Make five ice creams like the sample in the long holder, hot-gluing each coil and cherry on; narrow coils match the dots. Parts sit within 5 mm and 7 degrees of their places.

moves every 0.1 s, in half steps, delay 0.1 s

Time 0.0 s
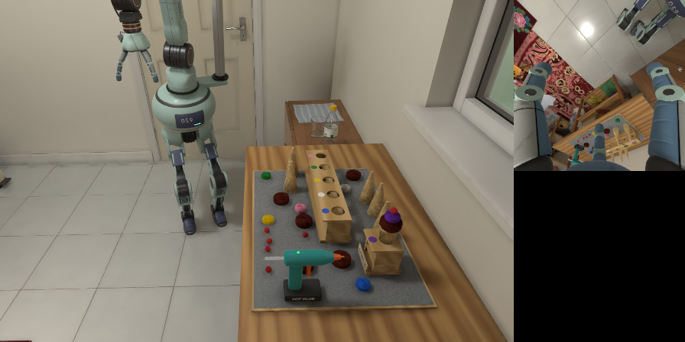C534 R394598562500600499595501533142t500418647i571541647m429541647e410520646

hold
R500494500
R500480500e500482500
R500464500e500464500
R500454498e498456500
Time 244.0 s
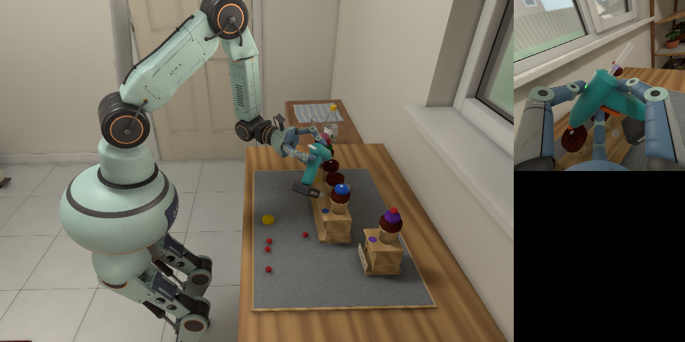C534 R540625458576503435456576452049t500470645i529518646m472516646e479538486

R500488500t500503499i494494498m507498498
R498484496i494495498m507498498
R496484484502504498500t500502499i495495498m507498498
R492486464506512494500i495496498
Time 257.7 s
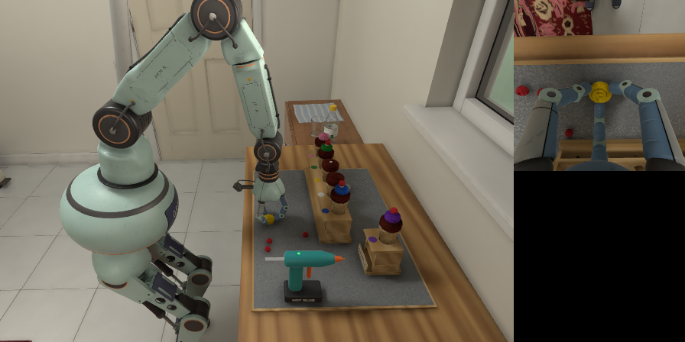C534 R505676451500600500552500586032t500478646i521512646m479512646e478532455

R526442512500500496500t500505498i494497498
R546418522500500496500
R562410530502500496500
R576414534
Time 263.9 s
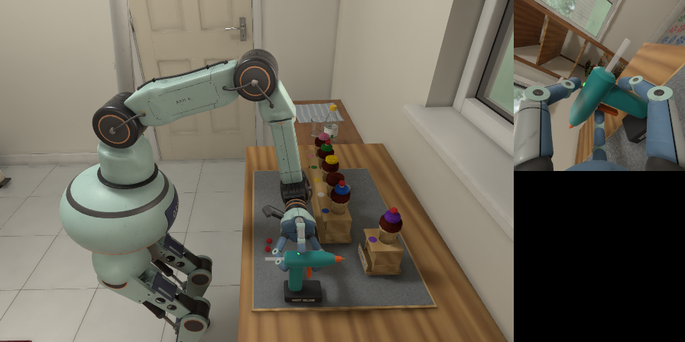C534 R522652385497505400500600505061t500462647i534519646m466519646e499566451

Rt500505500i496498500m500500501
Rt500505500i501500500m499500500
Rt500502499i497498499m504498499
Rt500505498i493496498m510495497
R502500500i492496498m508496498
R502492500t500506499
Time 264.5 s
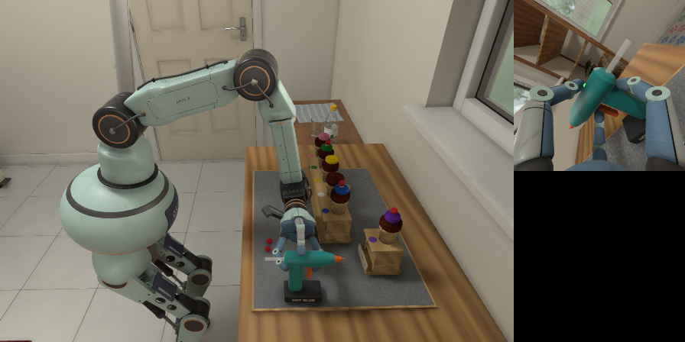C534 R522652385497505400500600505055t500466646i532518646m468518646e498566451

R502478504
R502450520500494504500t500504499i492496498
R506424540500488508500t500502499m507495498
R510418570500482514500
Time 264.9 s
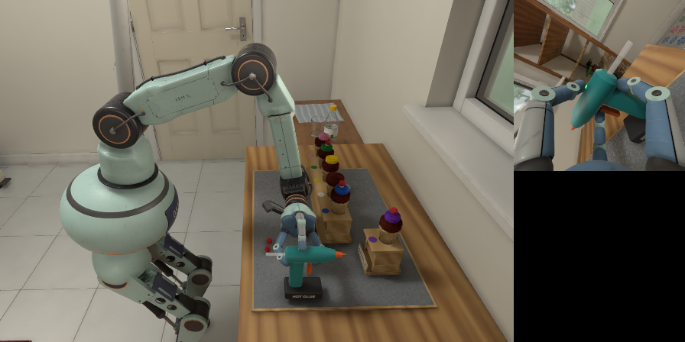C534 R522646387499506400499600506053t500469646i531519646m469519646e497561453

R514424596498476520500m507496498
R516434610496470524500
R519442614496468524500i492495498
R519450616494468524500
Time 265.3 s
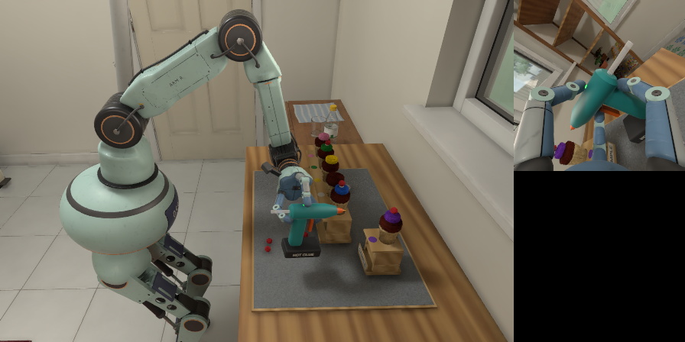C534 R525630407516506402484599503053t500469646i531519646m469518646e488544465

R519454620492466526500
R521460622490466526500
R521464622488466522500m508497498
R521466622488468520500
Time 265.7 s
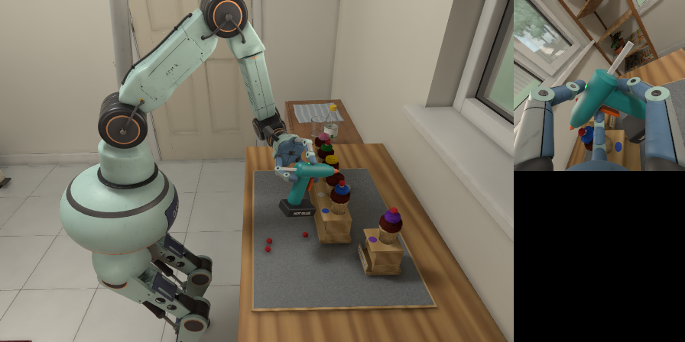C534 R530620433540506408466594491053t500469646i531519646m469518646e478535478

R521470622488468518500
R523476624488470516500m508498498
R523480626488470514500
R523488626488472510500
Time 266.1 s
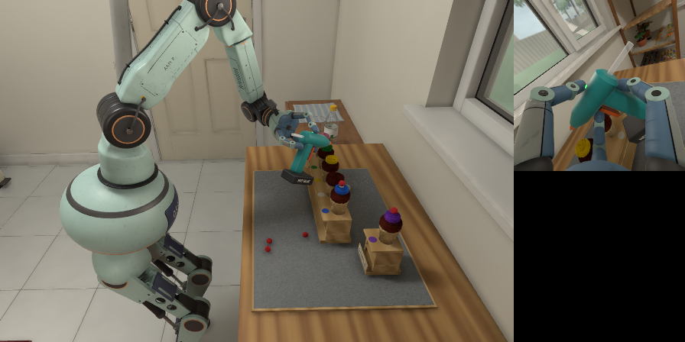C534 R534613461560505420457587474053t500469646i531519646m469518646e471531489

R523498624488474508500
R521522612488478510500
R516542594488484510500
R510542556490490506500m508498499
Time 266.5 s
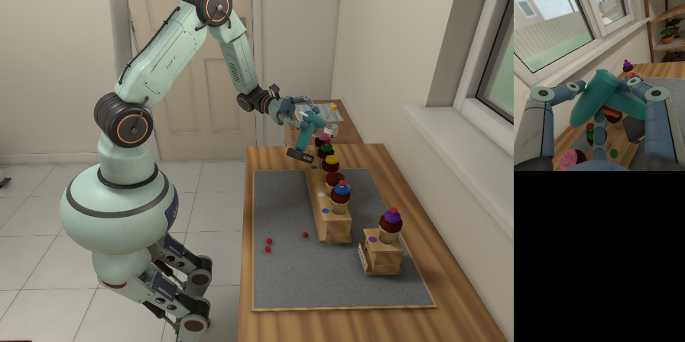C534 R539614488573504432457580458053t500469646i530519646m469518646e468534500

R504530522496494504500
R502516502
Ri494494498
hold
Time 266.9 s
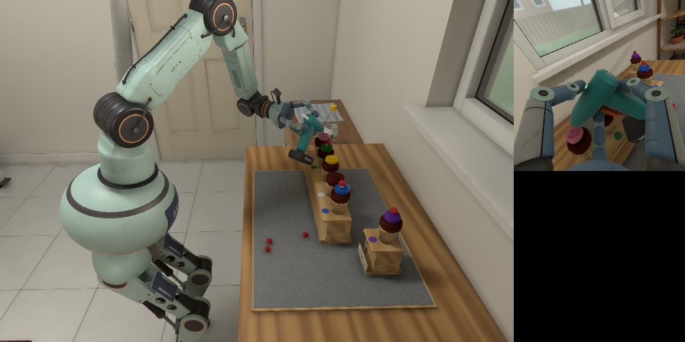C534 R540620496576504436457577453053t500469646i530519646m468518647e470540505

R498498500498500500500m509499498
hold
R500500500
hold
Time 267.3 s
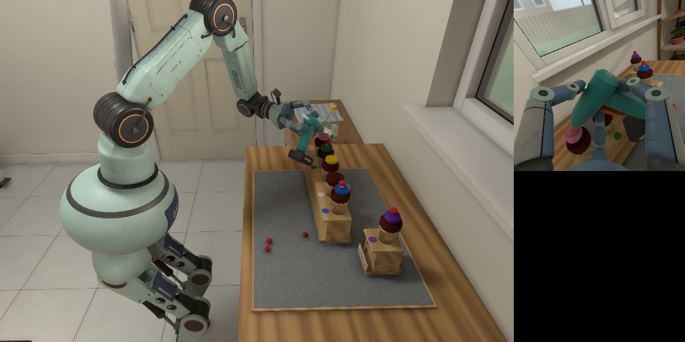C534 R540620496577503436457577452053t500469646i531518646m469519647e470541505

hold
R504496500i494495498
R506492502
hold
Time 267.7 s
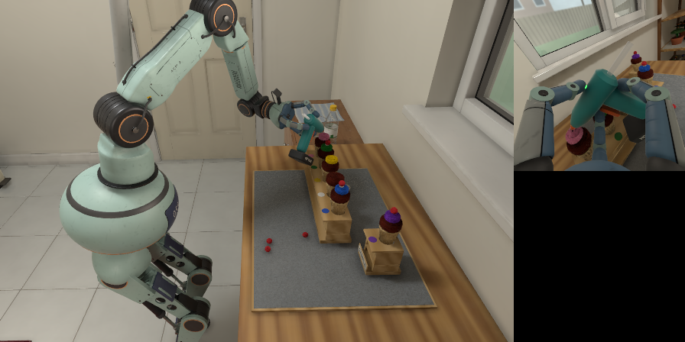C534 R541620496576503436457577452053t500469646i531518646m469519647e470541505

Ri493495498
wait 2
Rt500507499i486491496m515495496
Rt500514495i478487491m523490491
Rt500516494i475485489m526488489
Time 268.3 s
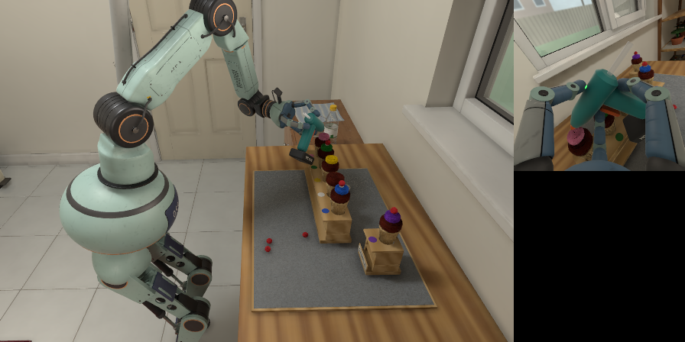C534 R541620496576503436457577452052t500470646i530518646m470519646e470540505

hold
Ri477484489m522489491
hold
Rt500513496i481486492m518491493
Rt500509497i485488494m514493495
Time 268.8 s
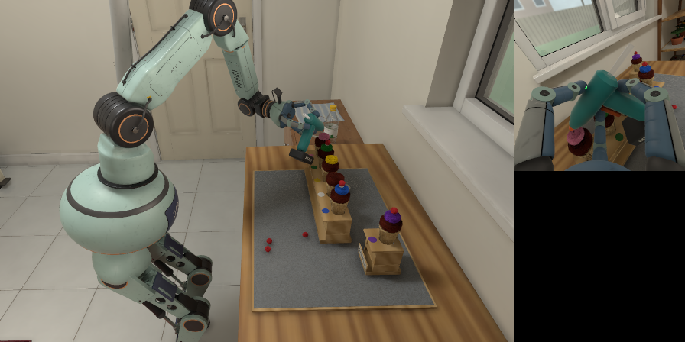C534 R541620496576503436457577452047t500471645i528518645m473517645e470540505

Rt500506498i489490496m511495497
R500498500t500505499i491491497m508497498
R500494500t500504499i492493497m507498498
R500488500t500503499i493494497m506498498
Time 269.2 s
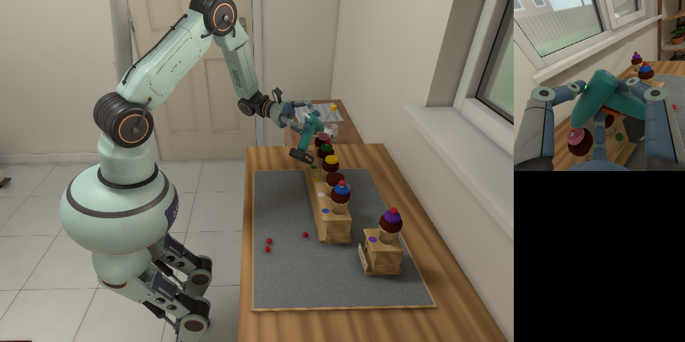C534 R541620496576503436457577452050t500470646i530517646m471518646e470540505

R500484498t500502499i493495498m506498499
R500484488i494495498m507498499
R500484472t500502500m507499499
R498484444498500498500t500501500i495496499
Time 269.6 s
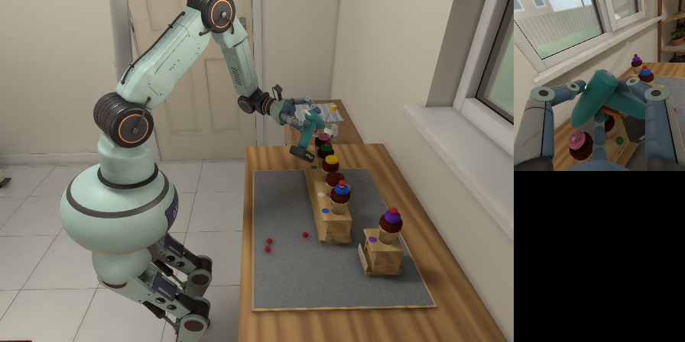C534 R541616494577503436457577452052t500469646i530518646m469518647e469538503

R498484420m507499499
R498488408498498498500
R498496404
R498504404500498498500
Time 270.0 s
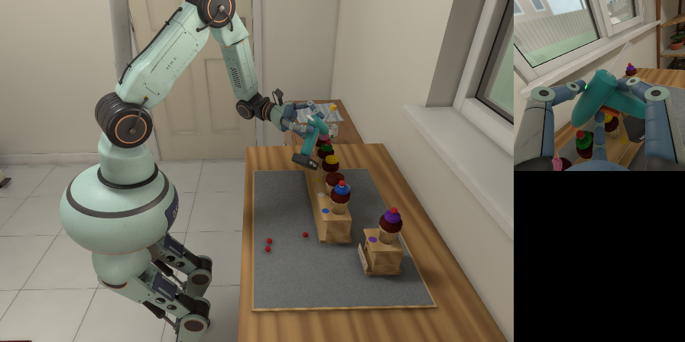C534 R541614476577501437459577451053t500469646i531518646m468519647e470533494

R498508404502498498500
R498516406
R498520408504502500500
R498530412504504502500i495496499
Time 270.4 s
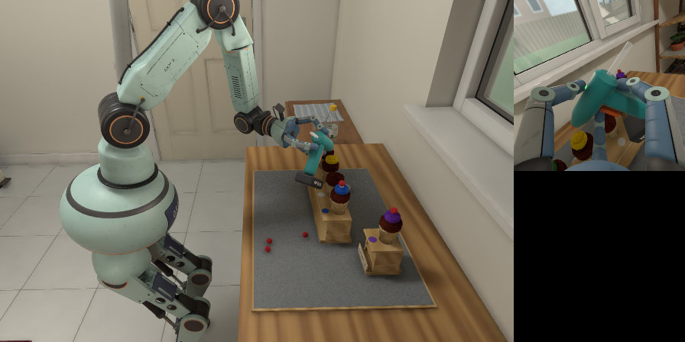C534 R541617455578501437460578452053t500469646i531518646m468519647e474532483

R498536420502504504500
R498532446502504504500
R498522470
R500512488i494497498
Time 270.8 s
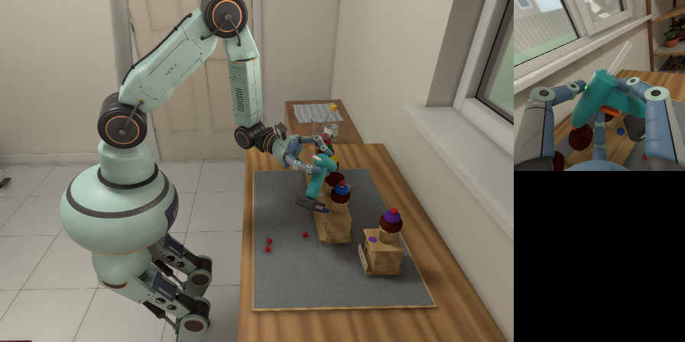C534 R541624440576504436457578455053t500469646i531518646m468519647e479535475

hold
hold
R498498500500500502500i495496499
Rm507498498
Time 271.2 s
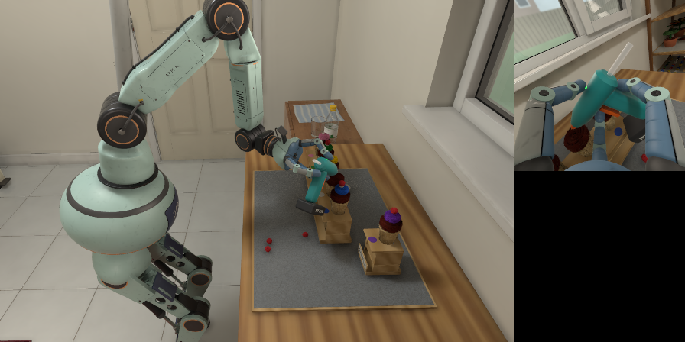C534 R541625439576505435457578455053t500469646i530519646m468519647e481536474

hold
hold
Rt500505498i488492496m514495496
R498498500t500512496i480487492m523490492
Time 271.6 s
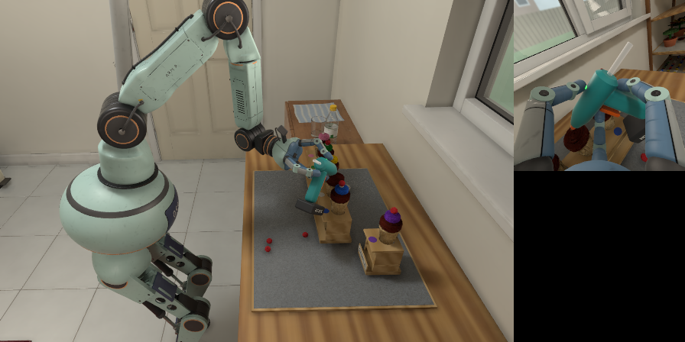C534 R541625439576505435456578455053t500469646i530519646m468519647e480536474

Rt500516494i475485489m527487489
hold
Rt500516494m522489491
Ri477485489
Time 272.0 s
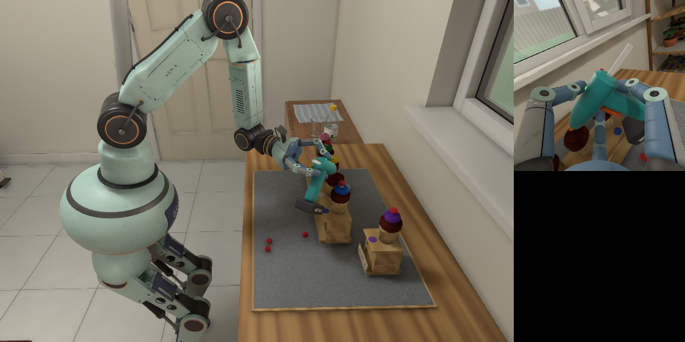C534 R540624439576505435456578455047t500471645i528518646m473517646e480536474

Rt500513495i481486491m519491492
Rt500509497i486489494m515493495
R500498500t500507498i489490496m511495497
R500496500t500505499i491492497m509497498
R500494500t500503499i492493497m507497498
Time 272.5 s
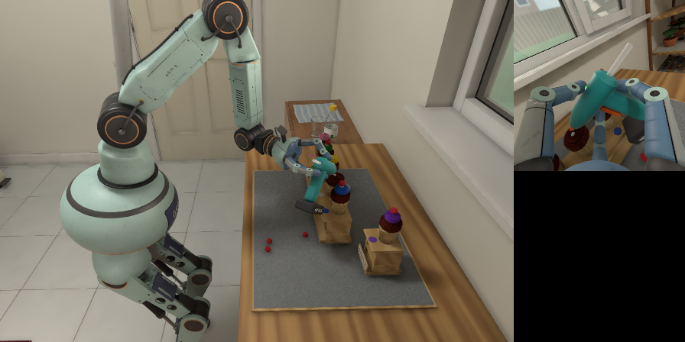C534 R540624439576505435456578455049t500470646i529518646m472517646e480536474

R500490500t500503499i493494497m507497498
R498484498t500502499i493495498m507498498
R494478486502506496500i494496498m507498498
R490474468506512490500t500501500
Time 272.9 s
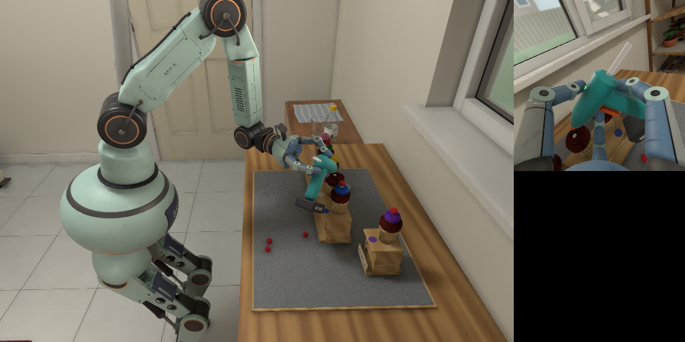C534 R540622439576505435456578455051t500469646i530517646m469518646e479534473

R478478434512526482500i495496499m507498499
R466486400518542474500
R461508384520552468500m507499499
R461532382520558466500
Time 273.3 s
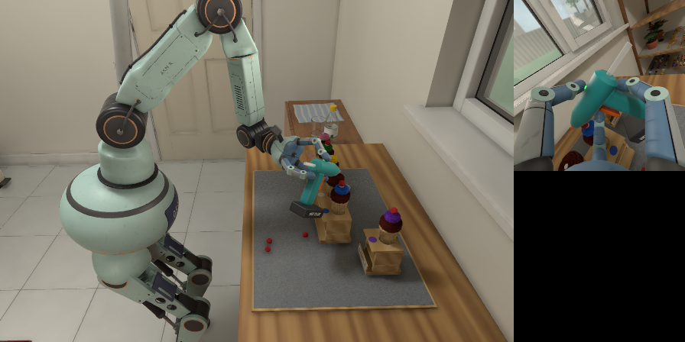C534 R535618425563503422460587471053t500469646i530518646m468518647e478532469

R463554386518560464500i495497498
R466570394516558462500
R470588408512554462500
R476598424508548464500
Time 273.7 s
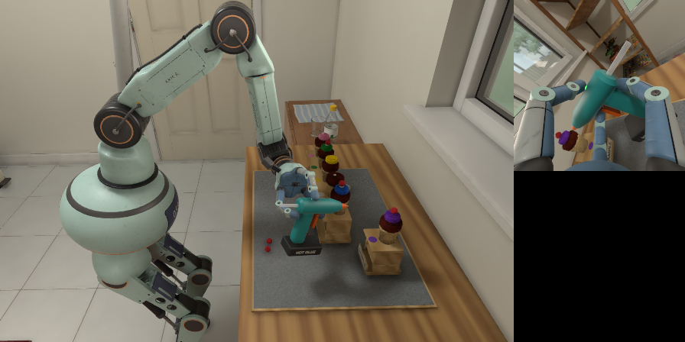C534 R527629399525504403479598498053t500469646i531518646m469520647e487543460

R484594450506534474500i494498499
R490576474504520486500m506496499
R494546490502508494500m506496498
R498522498t500501499i495497499m505495498
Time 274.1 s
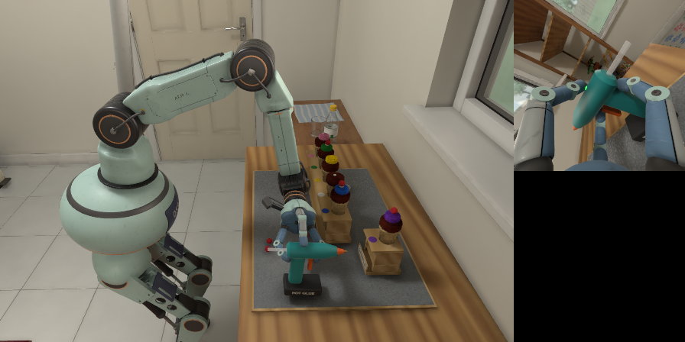C534 R522648387499506400499600506053t500469646i531518646m469520647e497562453

Rt500498500i497499500m503497499
R502502504t500493500i502503500m498501500
Rt500490500i505505500m494504500
Rt500491500m493504500
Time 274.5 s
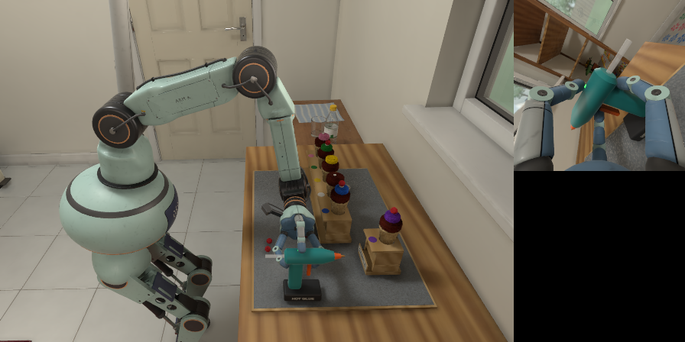C534 R522651387498506400500600506056t500466646i533517646m469518646e498565452

Ri503504500m495503500
Rm498501500
R500502500i500501500
R498504500
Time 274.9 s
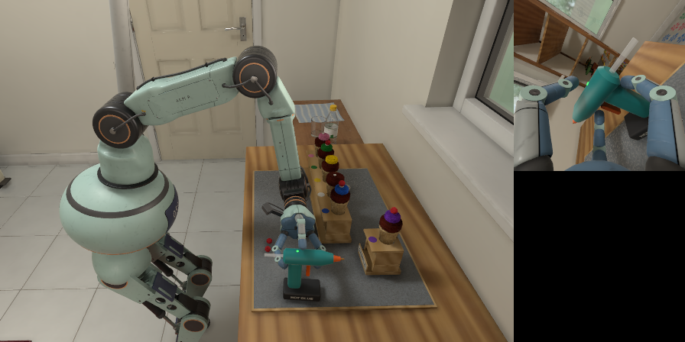C534 R522651387499506400500600506070t500457646i538522646m463521646e498564453

R498506502i499499500
R498504512
R500500526502502500500
R498496548512508498500
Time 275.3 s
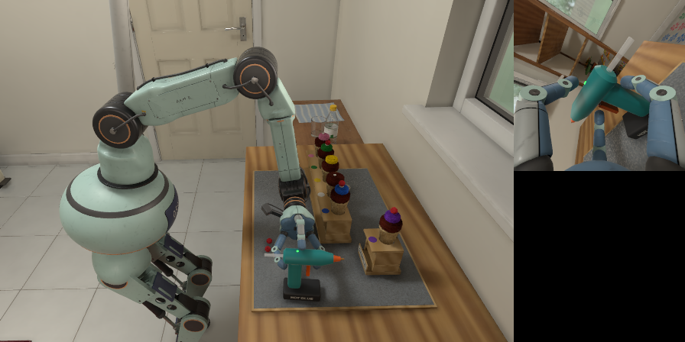C534 R522652388499506400500600506070t500457646i537522646m463521646e498565453

R494494564524516494500
R488496564540526490500
R484498554554534488500t500505500i495497500m505497500
R482502544560536482500t500511500i490494500m510494500
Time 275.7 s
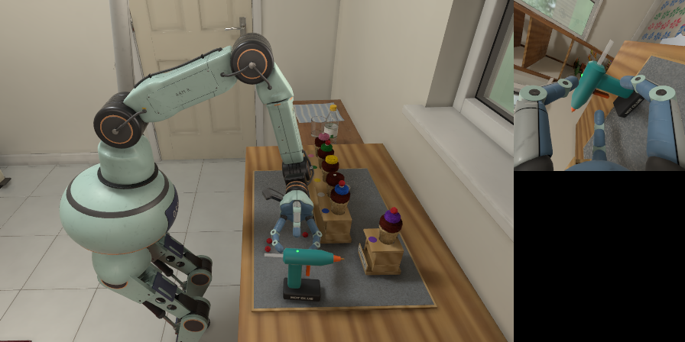C534 R520652401488524404506597523070t500457646i537522646m463521646e495557460

R482506540562536478500t500511500i490494500m510494500
R482508536562536476500t500511500i490494500m510494500
R482508534560536474500t500511500i490494500m510494500
R480512532558538470500t500502500i497498499m503499499
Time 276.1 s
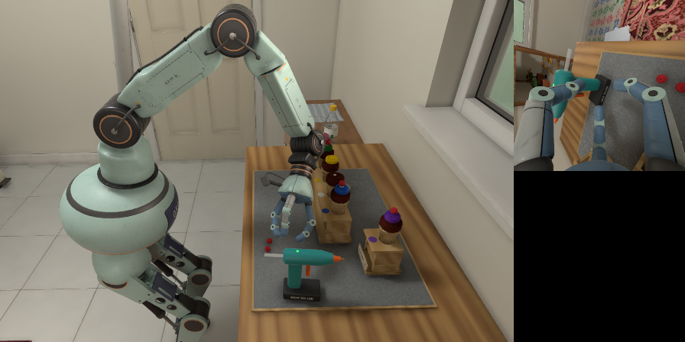C534 R515654411473566430530575559046t500469646i527515646m473515646e485540457

R478514534556538468500t500504499i494497498m506497498
R478518536552540466500t500501500i499500500m501500500
R474524538548542462500t500505499i495497499m505497499
R472534540542544462500
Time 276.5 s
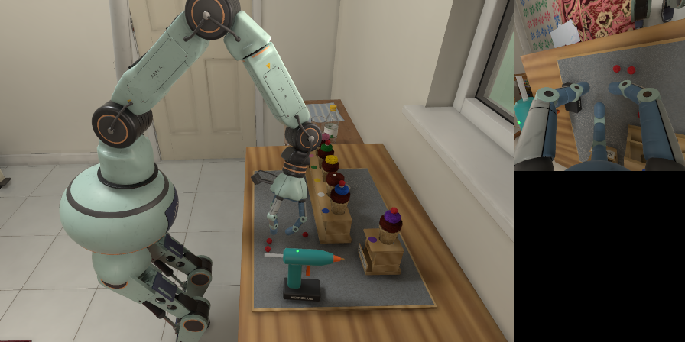C534 R511658420478593470562537570032t500475646i520512645m479512645e476530449

R472540540534544466500t500499500i500500501m500500501
R480538526522536476500t500502499i497498499m503498499
R488528512512522486500t500499501i501500501m499500501
R492516504506510494500t500503500i497498499m503498499
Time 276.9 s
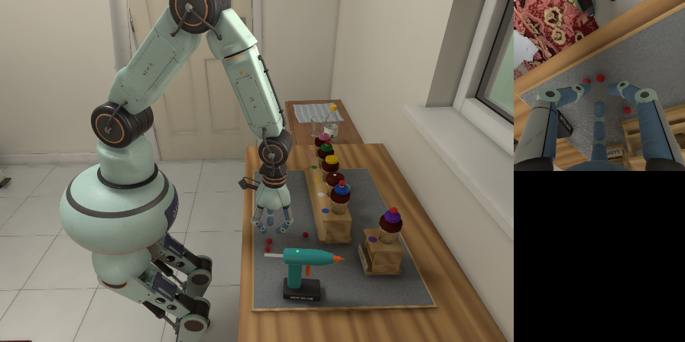C534 R506666428497600498585504552027t500477645i518510646m482511646e471527444

Ri497499499m503498499
Rt500499500i499500500m500500501
Rt500502499i497498499m503498499
Rt500499501i503502502m497502502
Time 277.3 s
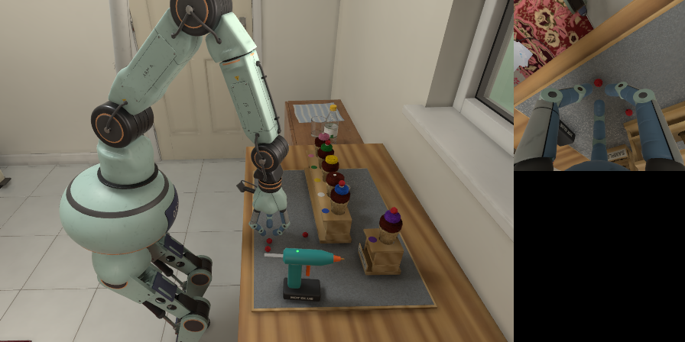C534 R506668429500600500587500548023t500479646i516509645m484509646e472527443

hold
Rm497502501
hold
R500502502
R500510500
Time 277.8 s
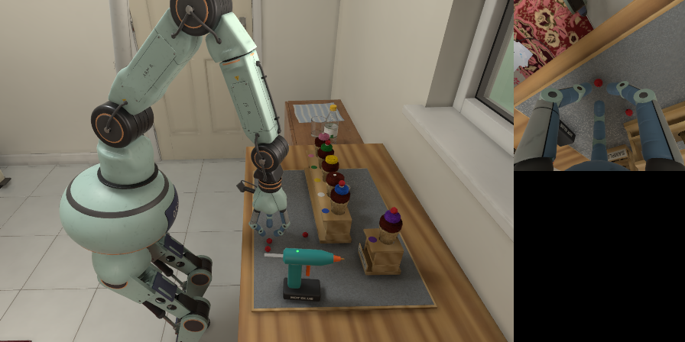C534 R506668429500600500587500548027t500478646i518511647m482511646e472527443

R500518498
R500532498
R500540498
R500532500
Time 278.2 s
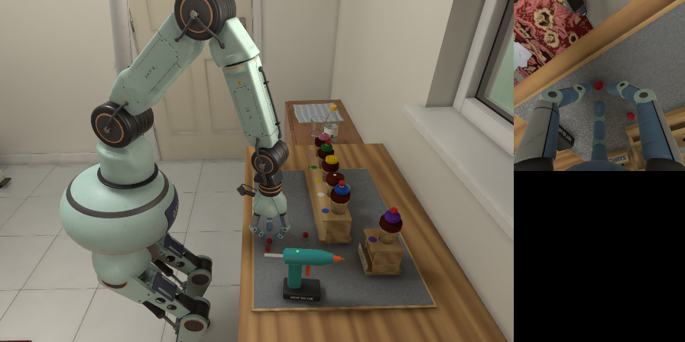C534 R505672429500600500588500548027t500478647i518511647m481511646e475530442

R500518500t500505500i496497500m504498500
R498508500
R500502500t500505500i495497500m504498500
Rt500505500i495497500m504497500
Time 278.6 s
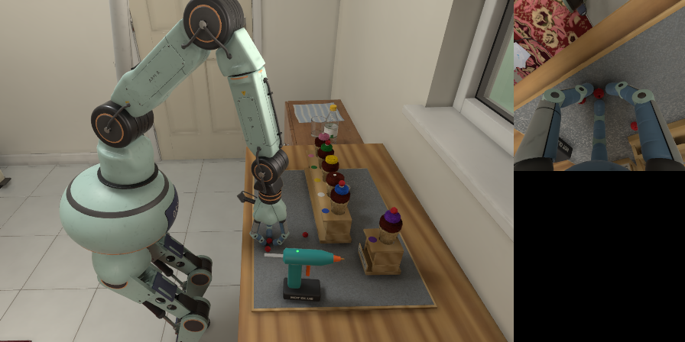C534 R505677429500600500587500548021t500482647i516509647m484510647e478534441

Rt500505500i495497500m504497500
Rt500501499i498499499m501499499
Rt500503498i494497497m505497497
Rt500507496i490495494m509495495
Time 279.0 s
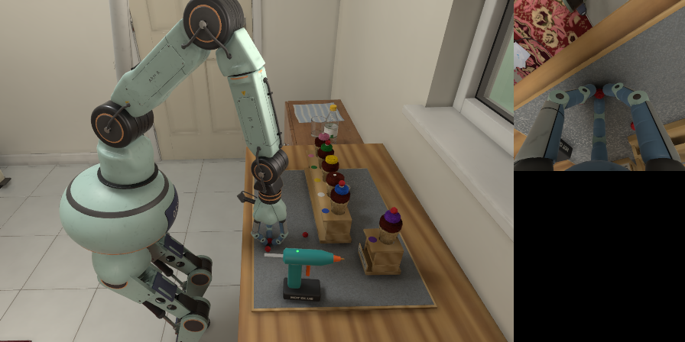C534 R505677429500600500587500548015t500485647i513507648m486508647e478534441

R500498500t500509496i489494493m511494494
R502486502
R508468510500500498500t500506497i492495496m509495496
R522440536500498496500t500504498i494497497m507496497
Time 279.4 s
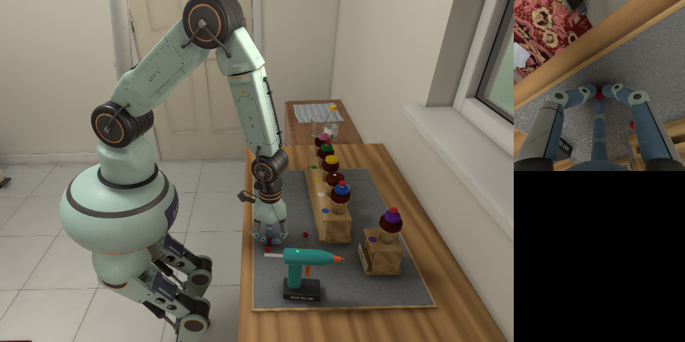C534 R506676429500600500587500549012t500486646i511506646m487507646e477533441

R538418564502496494500
R550414584504496496500t500505498i493496497
R556418594506496498500t500506497i492496496m508496496
R560424598504496500500t500507497i491495495m509495495
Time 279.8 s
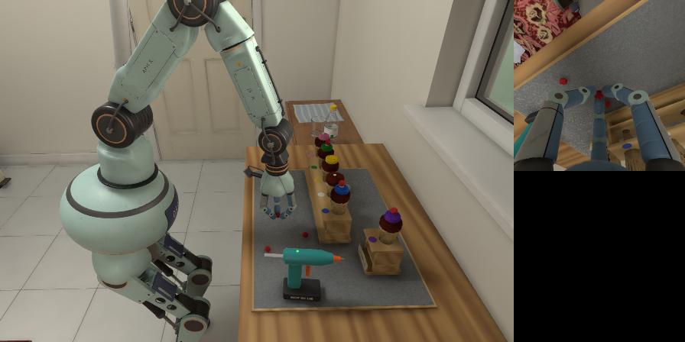C534 R513660442503600501586496550012t500486646i512506646m487507646e468523451

R564426602504496502500m510495495
R566430604504498504500
R566434604502500504500i491495495
R566438606500502504500
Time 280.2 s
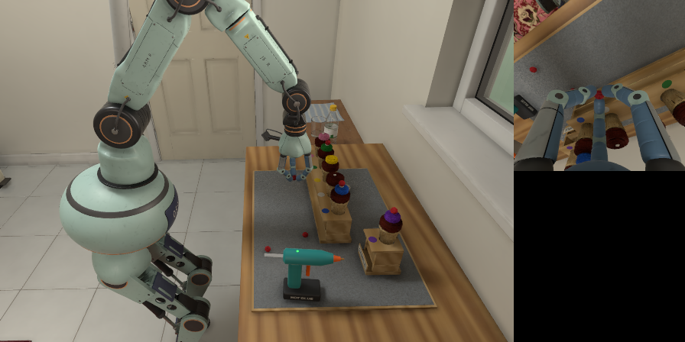C534 R527643464502600504585496552012t500486646i511506646m487507646e464519460

R566440608
R566446610498504500500
R569452612
R568472610498504498500
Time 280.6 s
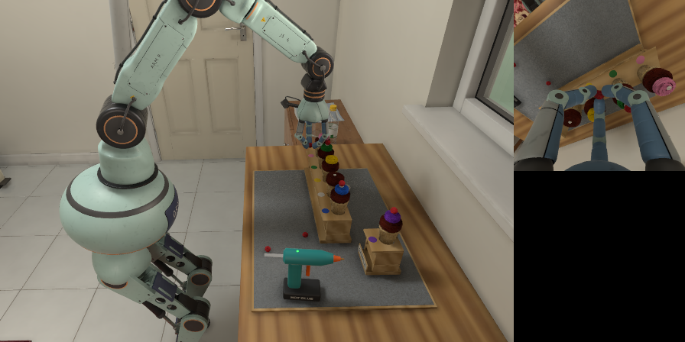C534 R541630488500600502586499551011t500487646i511506646m487507646e468523470

R564490604
R546508576498502500500
R524518540
R510514514t500505497i492496496m508495496
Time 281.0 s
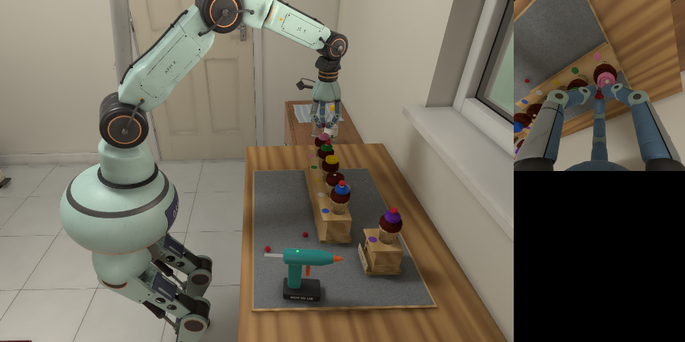C534 R554626510500600500587500549011t500487646i511506646m487507646e478534480

Rt500504498i494497497m506496497
hold
hold
hold
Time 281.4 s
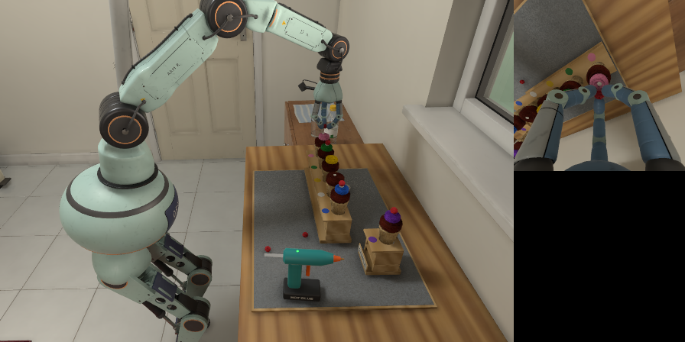C534 R555628512500600500587500549012t500486646i511506646m487507646e479536481

R498506500
R498514500
R498522500
R498526498t500503499i496498498m505497498
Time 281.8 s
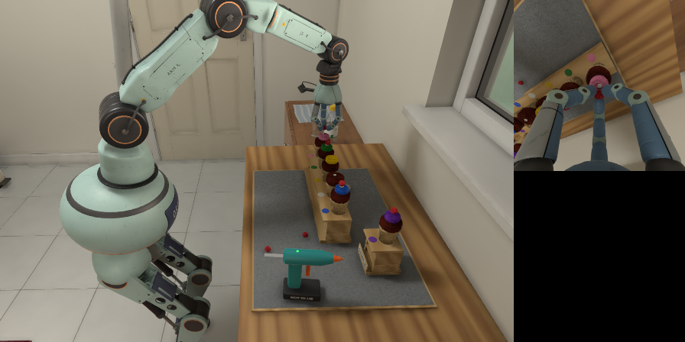C534 R555630512500600500587499549012t500486646i512506646m487507646e479537481

R500520498t500501499i498499499m502499499
R500512500t500499500i501501500m499501500
Rt500497500i503502500m497502500
R498502500t500495500i504503500m496502500
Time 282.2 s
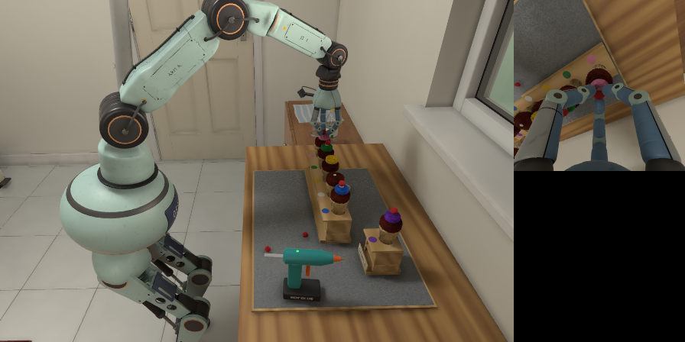C534 R554634511501600500587499549014t500485646i512507646m486508646e480538482

R500502500t500494500i506504500m495503500
Rm494503501
Rt500498501i503502501m495503502
Rm495503502
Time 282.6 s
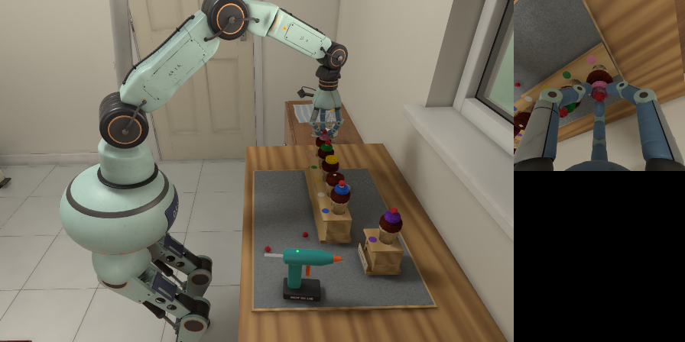C534 R554634511501600500587499549026t500479646i518510646m482510646e480538482

hold
hold
Rm501499500
Rm503498500
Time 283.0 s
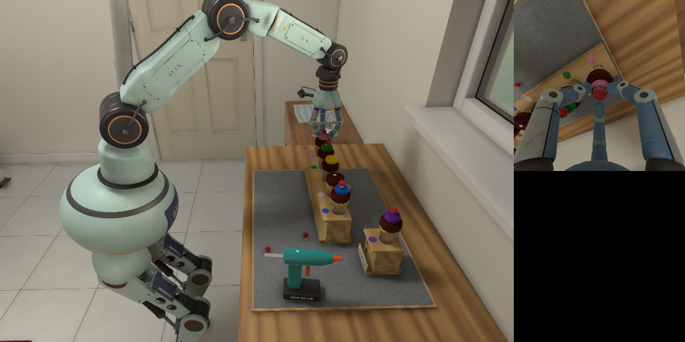C534 R554634511500600500587500549030t500479647i519511647m478513647e480538482

R500498500
R500488500500502500500
R506476500500504500500t500494500i504503500m496502500
R526462496502516494500t500490500i508505500m492505500
